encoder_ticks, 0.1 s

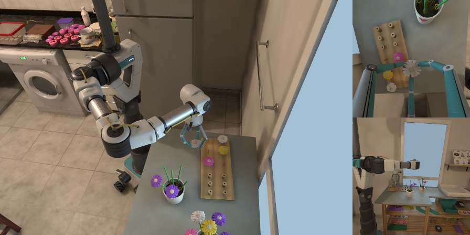R joints 90 23 -92 101 -97 88 83, 470 19 165, 11 -3 -99, -99 10 -12, 50, tips 0 -31 199, 27 16 199, -27 16 199. Torso joints 448. Base. Camera 907 -568 1127, -47 50 -73, 76 65 -5
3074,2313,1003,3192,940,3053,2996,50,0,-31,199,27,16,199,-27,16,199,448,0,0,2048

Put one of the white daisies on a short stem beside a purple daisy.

3118,2400,1006,3320,928,3083,2988,35,0,-18,197,12,7,195,-12,6,195,448,0,0,2048
